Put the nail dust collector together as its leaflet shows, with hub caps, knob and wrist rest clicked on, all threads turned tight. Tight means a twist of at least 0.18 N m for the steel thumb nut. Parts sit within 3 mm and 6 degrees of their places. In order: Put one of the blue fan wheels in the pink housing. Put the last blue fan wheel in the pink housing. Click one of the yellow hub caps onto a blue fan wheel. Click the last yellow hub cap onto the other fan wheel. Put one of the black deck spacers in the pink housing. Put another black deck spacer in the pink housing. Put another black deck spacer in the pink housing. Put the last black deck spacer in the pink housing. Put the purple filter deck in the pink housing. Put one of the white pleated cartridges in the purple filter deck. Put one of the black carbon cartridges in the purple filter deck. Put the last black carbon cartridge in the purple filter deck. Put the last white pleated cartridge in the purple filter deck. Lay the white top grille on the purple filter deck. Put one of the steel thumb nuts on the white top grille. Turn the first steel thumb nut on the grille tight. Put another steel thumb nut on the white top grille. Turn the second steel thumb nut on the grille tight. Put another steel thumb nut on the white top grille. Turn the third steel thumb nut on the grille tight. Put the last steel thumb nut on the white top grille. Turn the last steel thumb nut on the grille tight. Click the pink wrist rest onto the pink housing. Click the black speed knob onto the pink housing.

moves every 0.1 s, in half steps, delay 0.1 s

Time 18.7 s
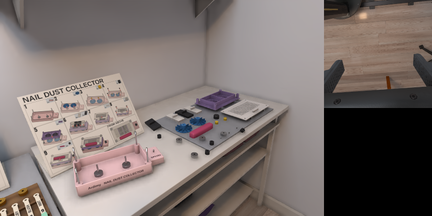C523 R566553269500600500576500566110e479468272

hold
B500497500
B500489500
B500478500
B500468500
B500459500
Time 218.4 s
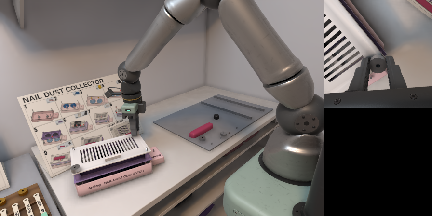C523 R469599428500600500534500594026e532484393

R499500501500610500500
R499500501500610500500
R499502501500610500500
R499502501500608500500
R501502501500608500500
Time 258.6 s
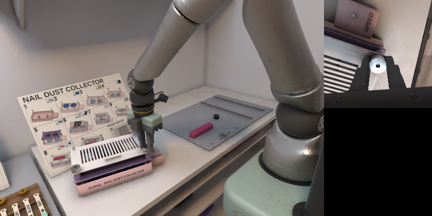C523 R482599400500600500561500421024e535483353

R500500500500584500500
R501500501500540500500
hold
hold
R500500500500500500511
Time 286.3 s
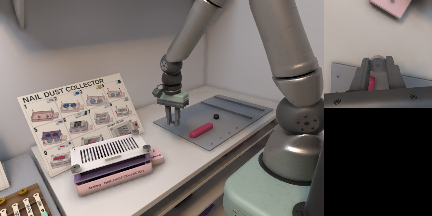C523 R499593433501600500410501543024e550473391

R381474456499438501500
R382474458500438503500
R385474458500440503500e451526495
R382474458500438500500
R381474456500438500500
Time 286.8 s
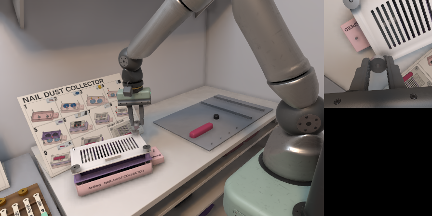C523 R466586421501600500401501484024e537480390

R381474456500438503500
R382474458500440503500
R382476458500440500500
R385480458500438500500
R393494461500440503500e428576497
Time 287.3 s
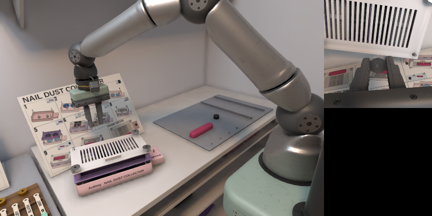C523 R433579409501600500428501431024e518496392

R409514468500450503500e432580493
R440530480500470500500
R473538492
R492524497500500503500
hold
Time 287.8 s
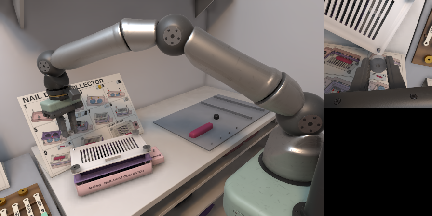C523 R419586405500600500447500415024e507510392

hold
hold
R500518500
R500534500
R500542500
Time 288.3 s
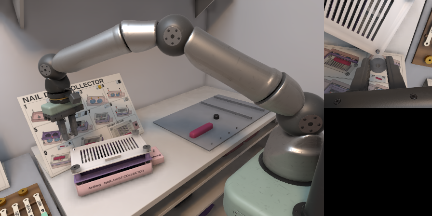C523 R419590405500600500446500416024e506511392

R501538501
R500528500
R500516500
R500510500
R500510500
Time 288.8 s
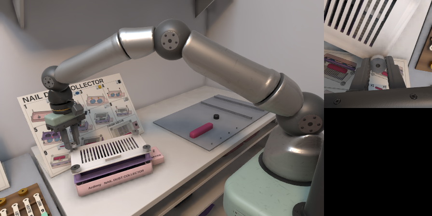C523 R419596405500600500446500416024e505513392

R500510500
R500508500
hold
hold
R500502500497546500500
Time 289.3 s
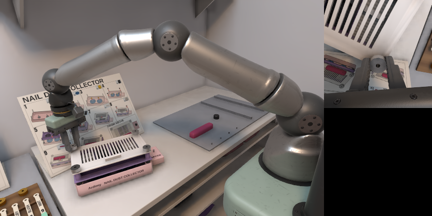C523 R419598405500600500442500418024e505513392

R500502500497594500500
R500502500500608500500
R500502500500608500500e496500473
R500502500500610500500
R501502501500610500500
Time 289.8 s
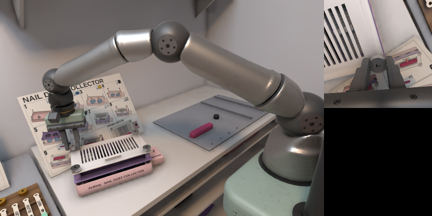C523 R419598405500600500400500498024e504514387

R501502501500610500500
R501502501500610500500
R501502501500610500500e495504472
R501502501500610500500
R501502501500608500500
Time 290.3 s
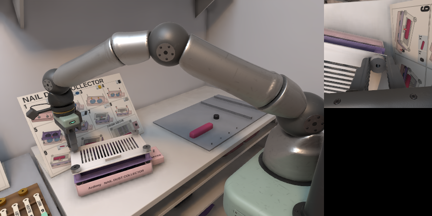C523 R419598405499600500450500586024e503515380

R501502501500608500500
R501502501500610500500
R501502501500610500500
R501502501500610500500e495512474
R501502501500610500500
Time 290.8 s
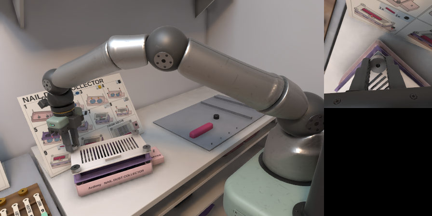C523 R419598405499600500550500587024e501517374

R503502500500610500500
R503502500500610500500
R503502500500610500500
R501502501500610500500
R500502500500610500500e495518480
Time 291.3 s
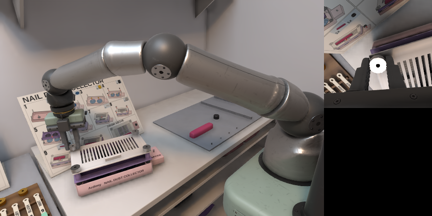C523 R419598405500600501600500499024e500520370

R500502500500610500500
R500502500500608500500
R500502500500610500500
R500502500500610500500e495516483
R500502500500602500500
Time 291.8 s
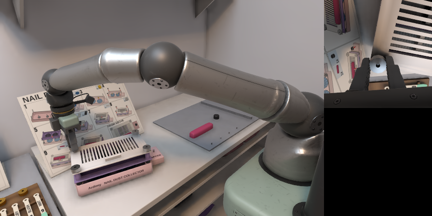C523 R419598405501600500548500412024e498524365

R500502500500562500500
R500502500500522500500
hold
hold
R500502500500498500511
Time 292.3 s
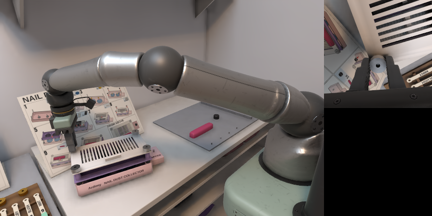C523 R419598405501600500521500402024e498525364

hold
hold
hold
R500500500500492500500
R500500500500454500500
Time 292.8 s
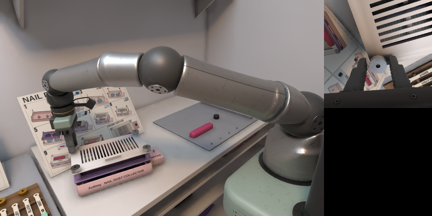C523 R419599405501600500524500403035e498525364

R500500500500412500500
R499498501500394500500
R499500501500390500500e504492510
R500500500500390500500
R501500499500390500500
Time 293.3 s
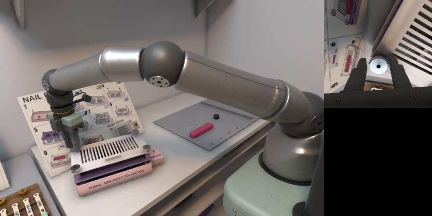C523 R419599405500600501594500465035e499522368

R501500501500390500500
R501500501500392500500
R499500499500390500500
R500500500500390500500e502490517
R499498501500390500500
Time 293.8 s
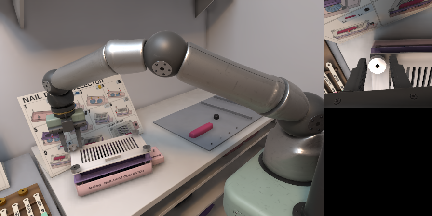C523 R419599405499600501577500564035e501518373

R500500500500392500500
R500500500500390500500
R500500500501390499500e502494517
R500500500501390499500
R500500500500390500500
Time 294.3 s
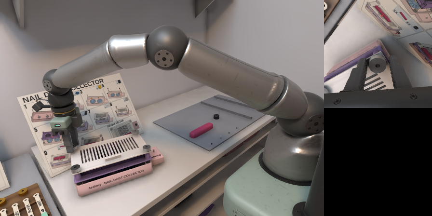C523 R419599405500600501482499598035e502515378

R500500500500390500500
R500500500500392500500e504496518
R500500500500392500500
R500498500500390500500
R500500500500390500500
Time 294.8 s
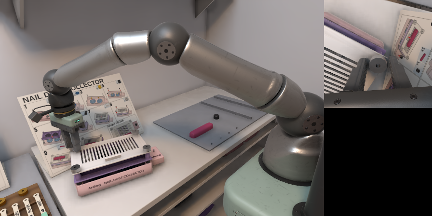C523 R419598405500600500405500533035e503514385

R500500500500390500500
R500500500500390500500
R500500500500390500500e502500517
R500502500500392500500
R501502499500398500500
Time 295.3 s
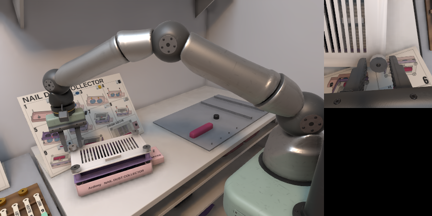C523 R419598405500600500425500434035e504514391

R501500501500438500500
R500498500500480500485
R499500499
R500502500500500500500
hold
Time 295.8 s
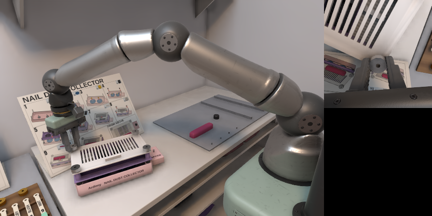C523 R419598405500600500447500415024e505514392

R500502500500508500500
R500502500500548500494
R500502500500588500500
R500502500500606500500
R500502500500610500500e495500472
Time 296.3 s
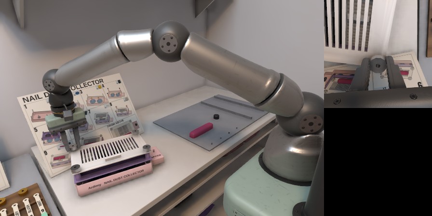C523 R419598405500600500410500457024e504514390

R500502500500610500500
R500502500500610500500
R500502500500610500500
R500502500500610500500
R501502501500610500500
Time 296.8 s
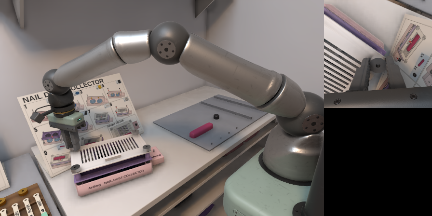C523 R419598405500600500418500558024e503514383

R501502501500608500500e495506472
R501502501500610500500
R500502500500610500500
R501502501500610500500
R501502501500610500500
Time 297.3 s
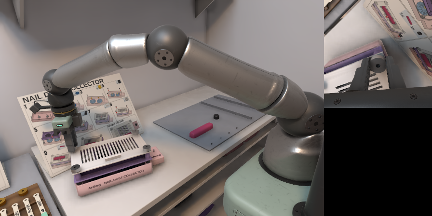C523 R419598405500600500521500598024e502516377

R501502501500610500500
R501502501500608500500e493514476
R501502501500610500500
R500502500500610500500
R500502500500610500500
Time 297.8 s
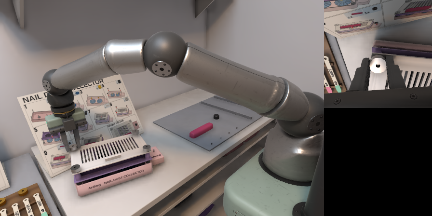C523 R419598405500600500592500540024e500519371

R500502500500610500500
R501502501500610500500
R500502500500610500500e495518480
R500502500500610500500
R500502500500608500500
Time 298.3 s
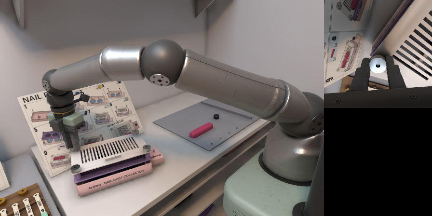C523 R419598405500600500580500440024e499523367

R500502500500608500500
R500502500500602500500
R500502500500564500500
R500502500500522500500
hold
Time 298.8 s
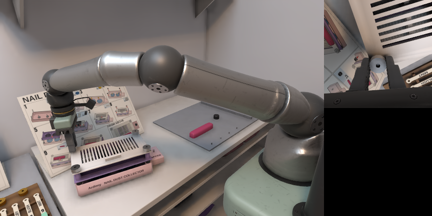C523 R419599405500600500522500402024e498525365

hold
R500502500500500500511
hold
hold
hold
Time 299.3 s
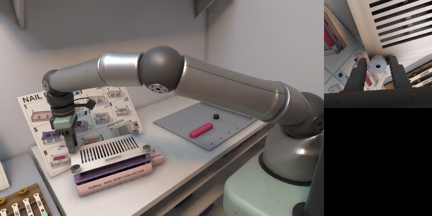C523 R419599405500600500521500402035e498525365

R500500500500492500500
R500500500500452500500e500498500
R500498500500410500500
R500500500500394500500
R500500503500390500500
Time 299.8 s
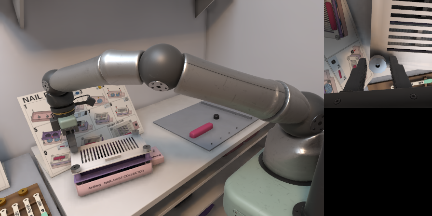C523 R419599405500600500571500429035e499523366

R501500501500390500500
R500498500500390500500e504490510
R500500500500392500500
R500500500500392500500
R500498500500390500500
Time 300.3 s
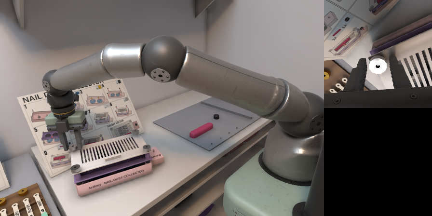C523 R419599405500600500596500526035e500519370

R500500500500390500500
R500500500500390500500
R500500500500390500500e503492514
R499500499500390500500
R499500499500390500500
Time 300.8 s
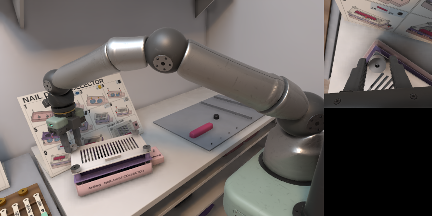C523 R419599405500600500524500597035e501516375

R500498503500390500500
R500500500500392500500
R500500500501392501500
R500500500501390501500
R500500500500390500500e502498517
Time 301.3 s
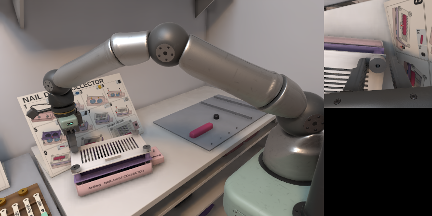C523 R419599405499600500427499569035e503514382

R500500500500390500500
R501500499500390500500
R500500500500390500500
R500500500500390500500
R500500500500392500500
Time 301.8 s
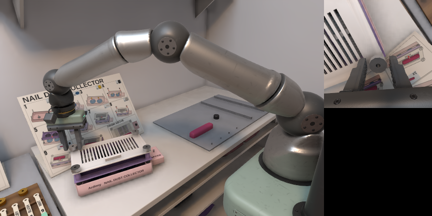C523 R419599405500600499405500470035e504514389

R500500500500392500500
R500502500500398500500e503502514
R500500500500436500500
R500500500500478500485
hold
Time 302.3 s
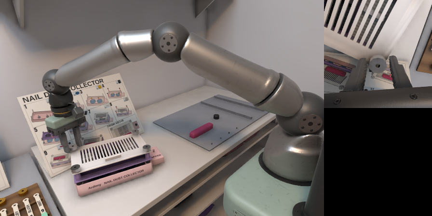C523 R419599405500600499447500415024e504514392

hold
hold
R500500500500508500494
R500500500500548500500
R500502500500590500500
R500502500500606500500
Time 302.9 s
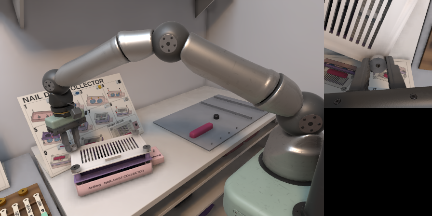C523 R419599405500600499427500431024e504514390

R500502500500610500500
R500502500500610500500
R500502500500610500500e496502470
R500502500500610500500
R500502500500610500500
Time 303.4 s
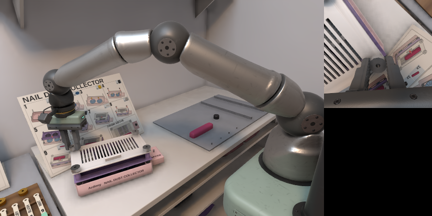C523 R419599405499600499404500530024e503514384

R500502500500610500500
R500502500500610500500
R500502500500608500500
R500502500500608500500e493510473
R500502500500610500500
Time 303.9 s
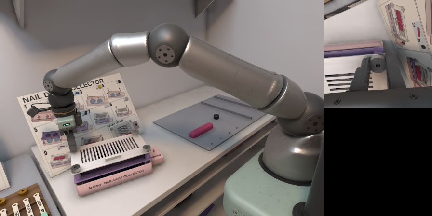C523 R419599405499600500478500598024e502515377

R500502500500610500500
R500502500500610500500
R500502500499610499500
R500502500499610499500
R500502500500610500500e492516477
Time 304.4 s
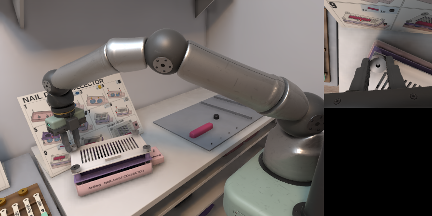C523 R419599405500600500574500567024e501518372

R501502501500610500500
R501502501500610500500
R501502501500610500500
R500502500500610500500
R500502500500610500500e495516483
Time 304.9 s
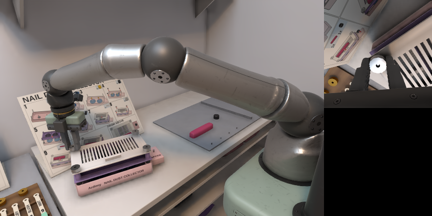C523 R419599405500600500591500458024e499522368

R501502501500610500500
R501502501500610500500
R501502501500602500500
R500502500500562500500
R500502500500520500500
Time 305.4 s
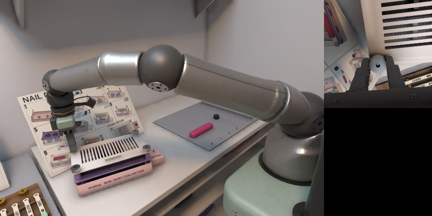C523 R419599405500600500526500403024e498525365

R500502500500504500500
hold
hold
R501502501500498500511
hold
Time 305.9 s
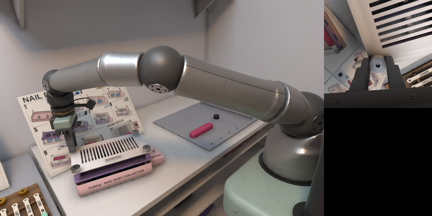C523 R419599405500600500522500402033e498525365

R500502500500500500500
hold
R500498500500474500500e499502499
R500498500500430500500
R500498500500400500500
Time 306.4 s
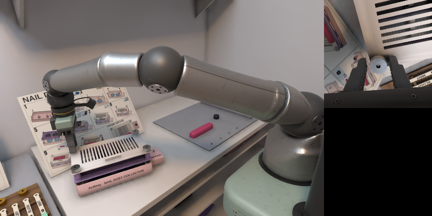C523 R419599405500600500546500411035e498525365

R500498500500392500500
R500500500500390500500
R500500500500390500500e503490511
R500500500500390500500
R500500500500390500500
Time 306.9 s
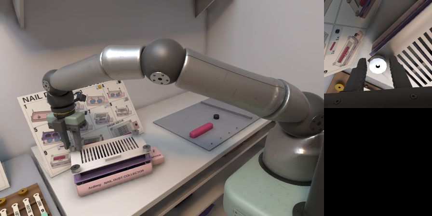C523 R419599405500600500600500496035e500521369

R500500503500390500500
R500500500500392500500
R499500499500392500500
R500500500500390500500e503492514
R500500500500390500500
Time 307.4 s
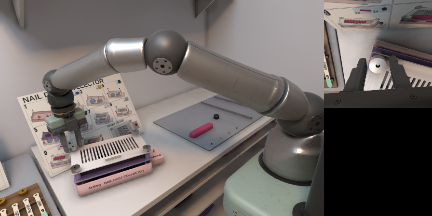C523 R419599405499600500553500585035e501517374

R500500497500390500500
R500500500500390500500
R500500500500390500500
R500500500500390500500
R500500500500390500500e504496516
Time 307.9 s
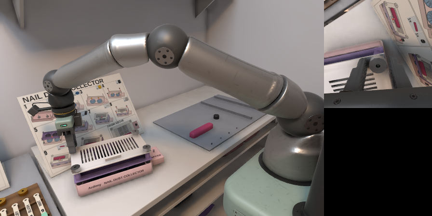C523 R419599405500600500452500588035e502515381

R500500500501390501500
R500498500501392501500
R499498501500392500500
R500500500500390500500
R500502500500390500500
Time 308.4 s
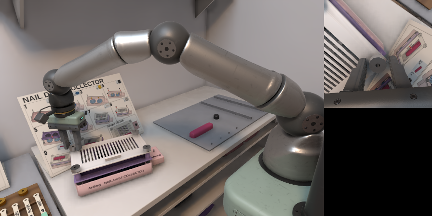C523 R419599405500600500400500501035e504514387

R500500500500392500500
R500502500500392500500e502500517
R500500500500390500500
R501500499500414500500
R501500501500460500500
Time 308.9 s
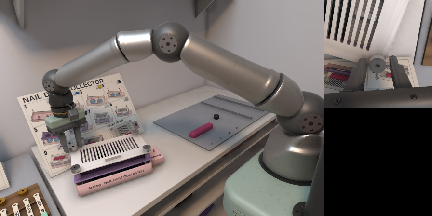C523 R419599405500600499443500418035e504514392

R500500500500492500485
R500500500500500500500
hold
R500500500
R500500500500526500500
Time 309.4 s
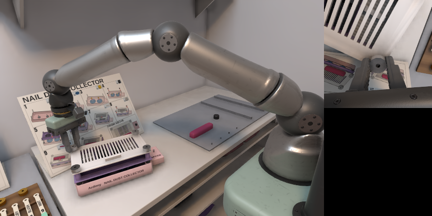C523 R419599405500600499447500415024e504514392

R500500500500570500494
R500500500500600500500
R500500500500610500500
R500500500500610500500e496500470
R500500500500610500500
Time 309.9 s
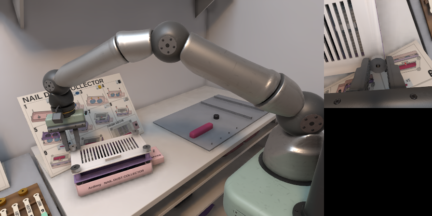C523 R419599405500600499401500487024e504514387

R500500500500610500500
R500500500500610500500
R500500500500610500500
R500500500500608500500
R500500500500608500500e494510470
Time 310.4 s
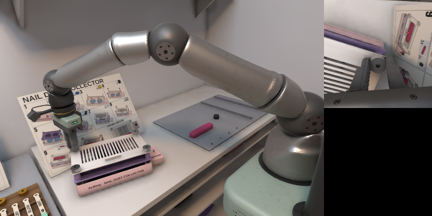C523 R419599405499600500440500580024e503514381

R500500500500610500500
R500500500500610500500
R501502501500610500500
R501502501500610500500
R501502501500610500500
